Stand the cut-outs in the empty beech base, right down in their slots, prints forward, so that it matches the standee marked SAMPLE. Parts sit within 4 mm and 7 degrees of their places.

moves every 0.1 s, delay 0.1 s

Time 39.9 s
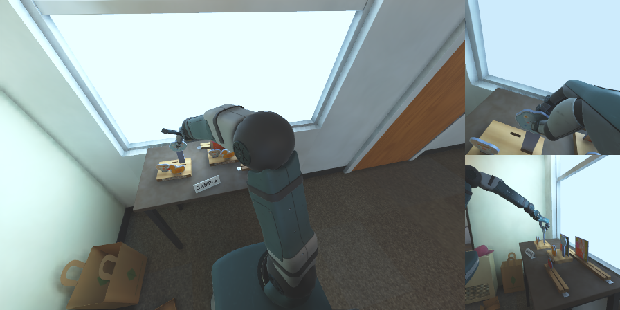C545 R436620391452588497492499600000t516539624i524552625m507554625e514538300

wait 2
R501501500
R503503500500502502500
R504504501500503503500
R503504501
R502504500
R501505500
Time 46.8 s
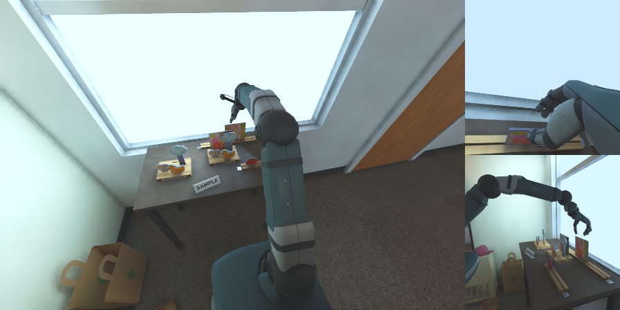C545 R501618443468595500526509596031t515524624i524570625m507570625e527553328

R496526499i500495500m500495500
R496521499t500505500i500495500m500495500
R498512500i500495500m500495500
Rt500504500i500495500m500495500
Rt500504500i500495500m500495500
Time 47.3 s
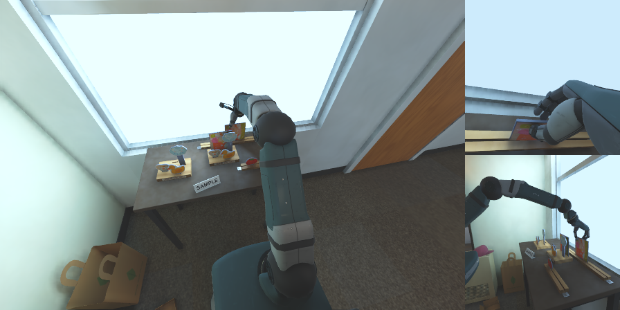C545 R499627442468595499526509596014t515532624i524561625m507561625e527554329

Rt500504500i500495500m500495500
Rt500504500i500495500m500495500
Rt500505500i500494500m500499500
Rt500499500i500494500
Rt500502499i500498499m499497499
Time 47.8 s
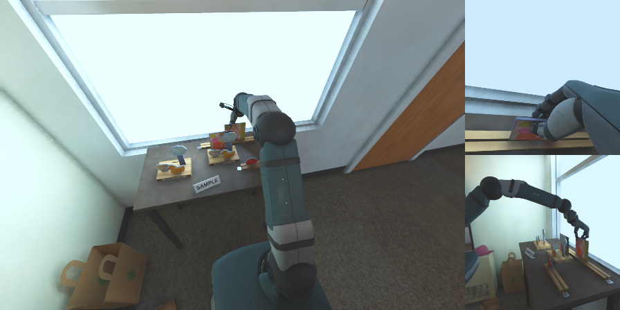C545 R499627442468595500526509596006t515535625i524554626m507558626e527554329

Rt500506498i499499499m499494498
Rt501513496i499498498m499492497
Rt502515495i499496498m499492496
hold
R500500499m499491496
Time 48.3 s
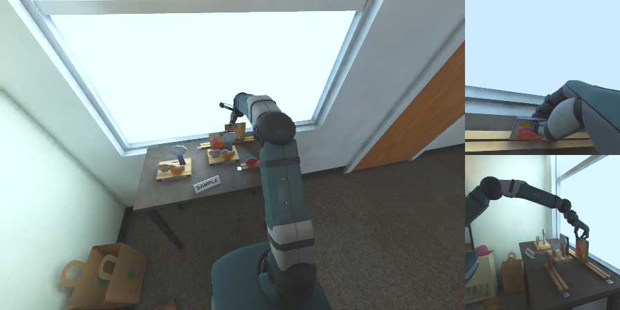C545 R499627442468595500526509596001t515538624i523550624m506558626e527554329

R500498499t502512496
R500490500500500500500
R499481500
R488480498501499501500
R475484495501498501500
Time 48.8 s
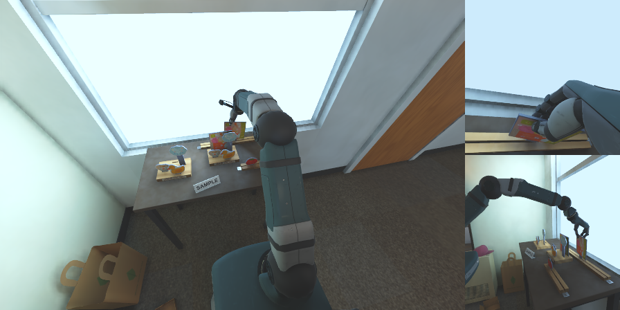C545 R497621442468595500525509597000t515538624i524552624m506554625e526553328

R461491494502496502500i498494498m500495498
R451495491502495503500
R446498487502495504500
R446498485502495504500
R447497482503495504500
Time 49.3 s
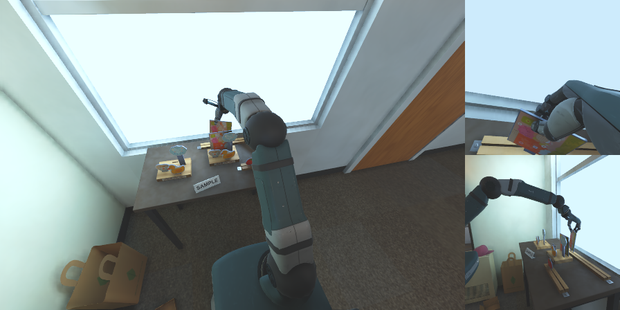C545 R473618437463593500516506598000t515538624i523552625m506554625e518552325

R448498479502495504500
R449498476502495504500
R450498474502495504500
R452498470502495504500
R453497468501495505500
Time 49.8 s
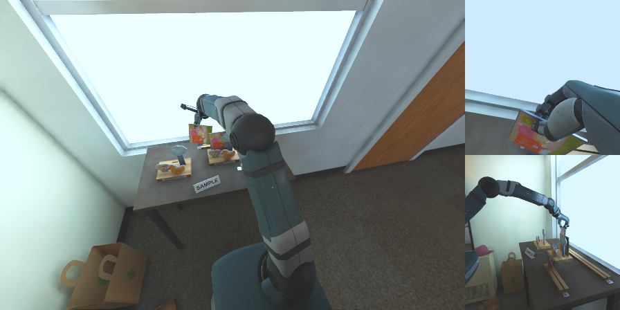C545 R446617424456590500506503600000t515538624i523552625m506554625e511550319

R455498465501495505500
R457498464501494504500
R460498463501494504500
R464498464500495504500
R474502473500496503500
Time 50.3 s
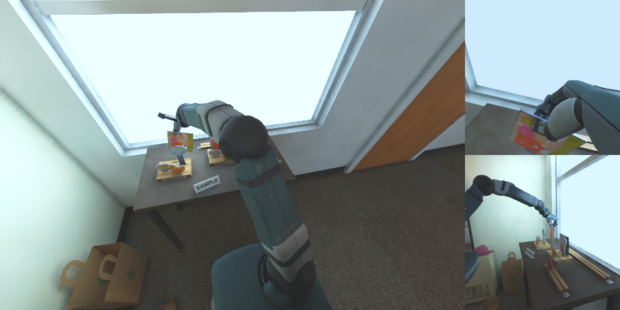C545 R425616406449586497496502600000t515538624i523552625m506554625e506546311

R483506483500498502500t500511497i499493497m500496498
R491505492500499501500
hold
hold
hold
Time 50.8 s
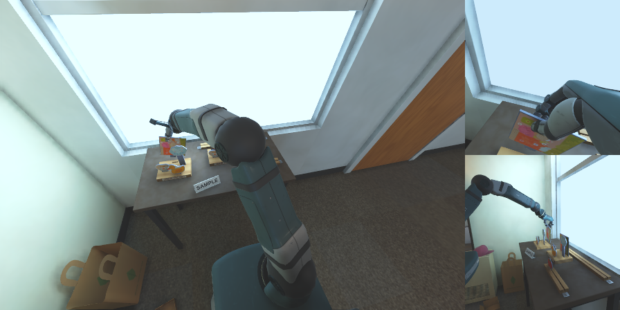C545 R420618401448585496494502600000t515538624i524551624m506554625e505546309

Rt502511496
hold
hold
hold
hold
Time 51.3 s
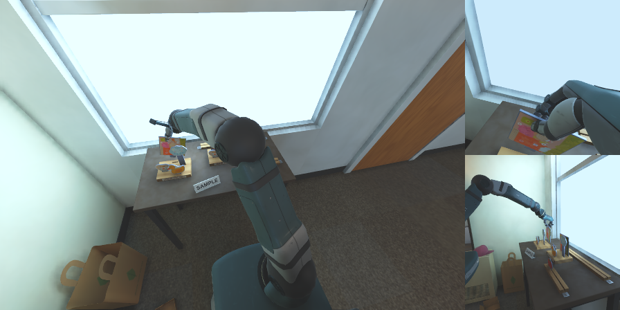C545 R420618401448585496494502600000t515538624i524551624m506554625e505546309

hold
hold
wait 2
R501500498
R502501496
R502501495500499499500
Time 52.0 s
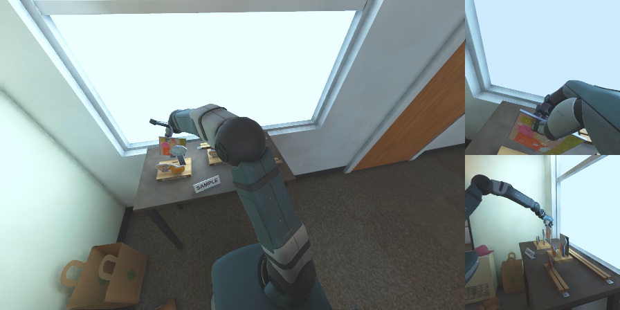C545 R421618400448585496494502600000t515538624i524551624m506554625e505546309

R503501495
R503501495
R503500495499500499500
R502501495
R502501495
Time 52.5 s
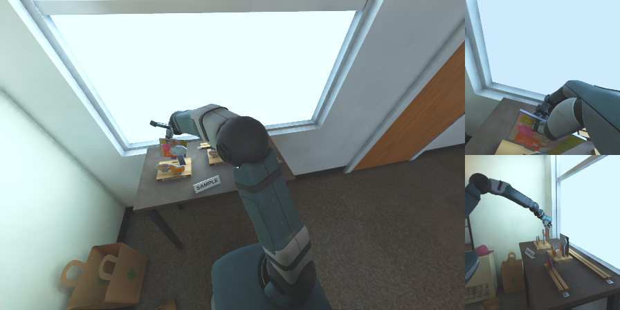C545 R422619398449586494493503600000t515538624i524551624m506554625e506545308

R503501495500499499500
R503500495
R502502497
R501505498
R500507500
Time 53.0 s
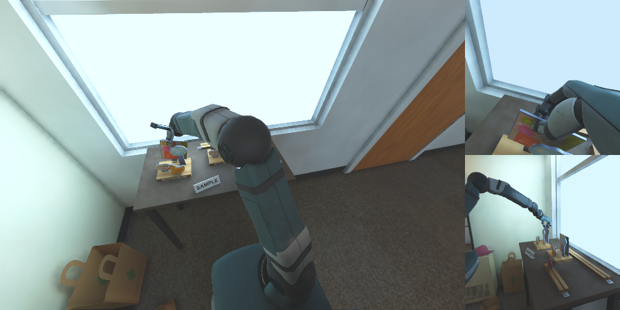C545 R423620396450586494492503600000t515538624i524551624m506554625e507544307

R500506500
R499505500
R498503499
R496503499
R495503499500500501500
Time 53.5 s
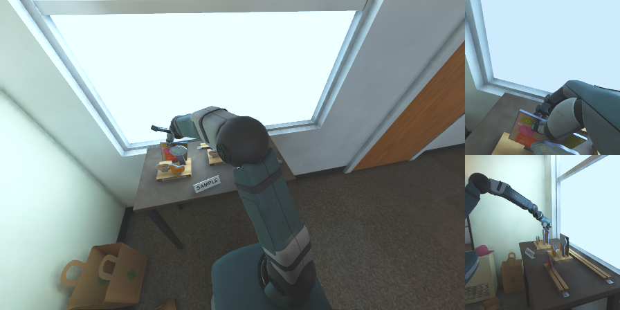C545 R422622396450586493492503600000t516538624i524551624m506554625e506545307

R495503499
R496503499
R496503499499500501500
R495504499
R495504499
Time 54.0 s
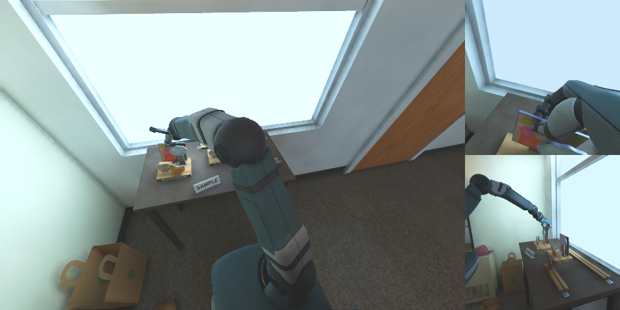C545 R419624395449586493492503600000t516538624i524551624m506554625e504546308

R495503499500500501500
R494502499
R494502498500500501500
R494502498500500501500
R495501498500500502500
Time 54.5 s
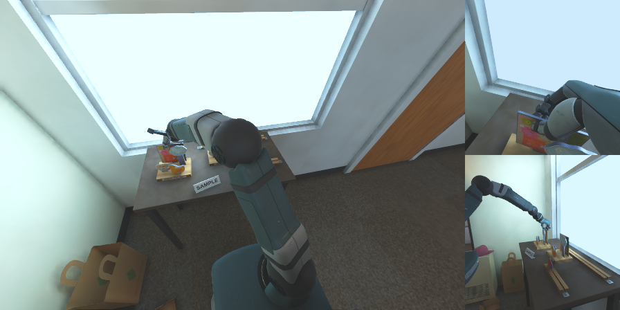C545 R417625395448585493492503600000t515538624i524551624m506554625e503547308

R495502499
R496502499
R497501499
hold
hold
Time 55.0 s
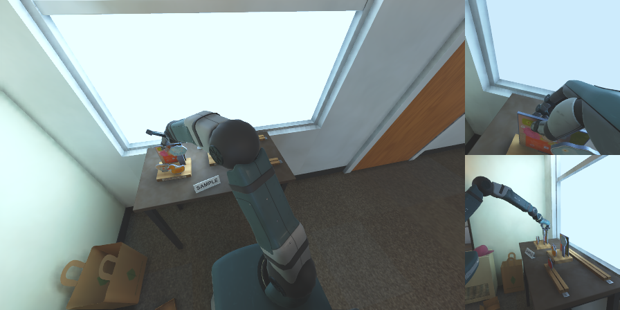C545 R415626394446584493492503600000t515538624i524551624m506554625e502547309

Rt501509497i499495498m500497499
Rt501503499i499498499m500499499
Rt500499500i500501500m500501500
Rt500497500i500503500m500503500
Rt500495500i500505500m500505500
Rt500493500i500509500m500508500
Rt500495500i500508501
Ri500506501
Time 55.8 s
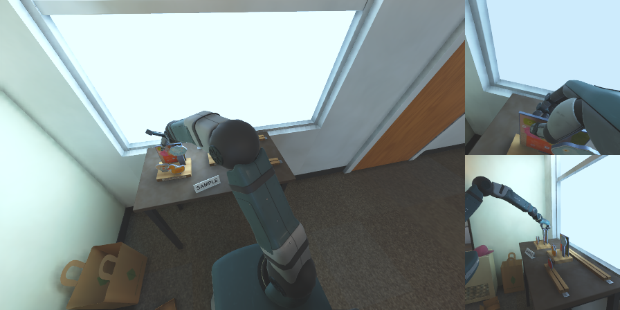C545 R415626394446584493492503600013t515531624i524559624m506561625e502547309

hold
hold
hold
hold
hold
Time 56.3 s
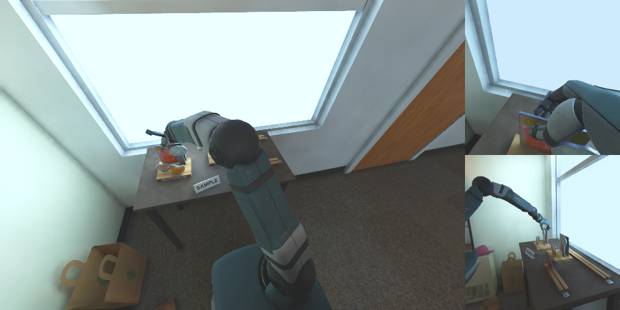C545 R415626394446584493492503600018t515530624i524563625m506563625e502547309

hold
hold
hold
R500488500t500489500i500512500m500511500
R501476500t500483500i500518500m500517500
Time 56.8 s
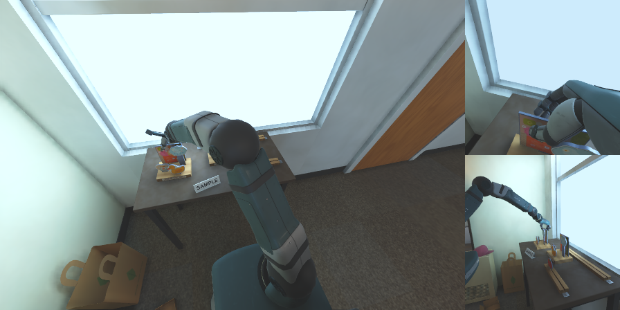C545 R415626394446584493492503600019t515530624i524563625m506563625e502547308

R506467495i500515500
R512466488
R520472479t500497500
R526480473500501500500
R528485471
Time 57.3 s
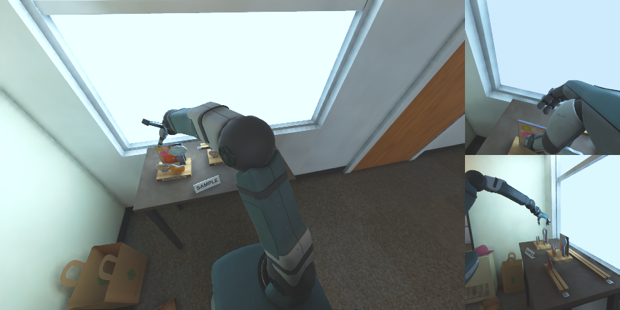C545 R421610388446584493492503600052t515513624i524580625m506580625e511538298

R528487471
R527489471
R527489471
R527489472
R525490474499501500500
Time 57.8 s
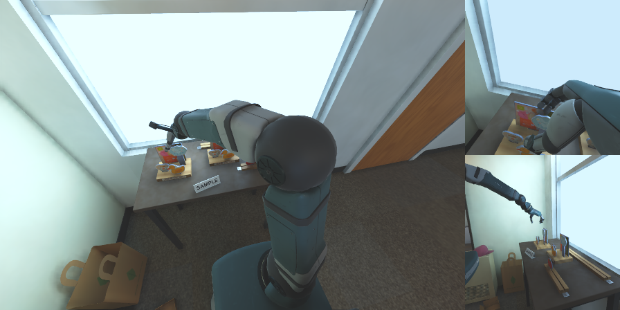C545 R436604373446584494493503600052t515513624i524580625m506580625e525531283

R520492479
R514494485
R507497492
hold
hold
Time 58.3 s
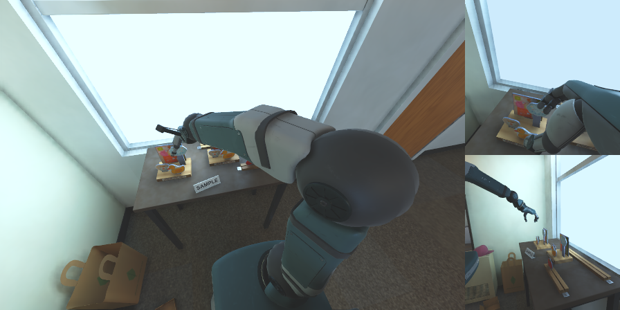C545 R444601365446584494494503600052t515513624i524580625m506580625e531529276

R500500500
hold
hold
hold
hold
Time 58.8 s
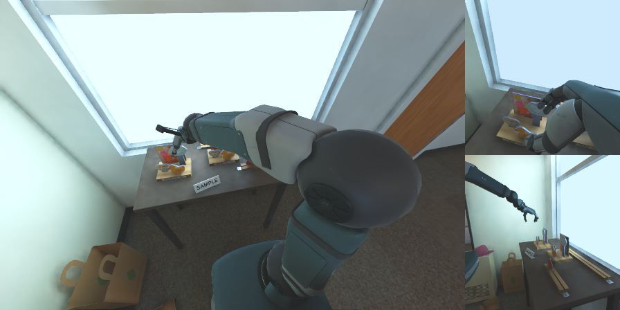C545 R444601365446584494494504600052t515513624i524580625m506580625e531529276

hold
hold
hold
hold
hold
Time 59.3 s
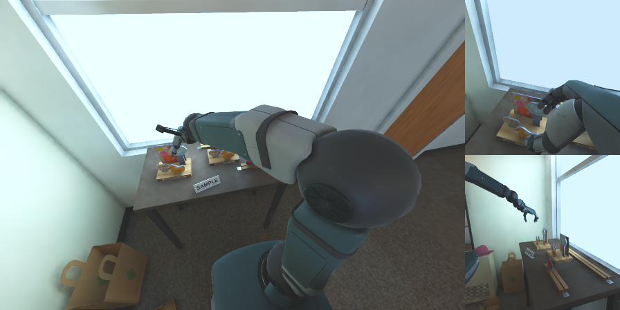C545 R444601365446584494494504600052t515513624i524580625m506580625e531529276

done
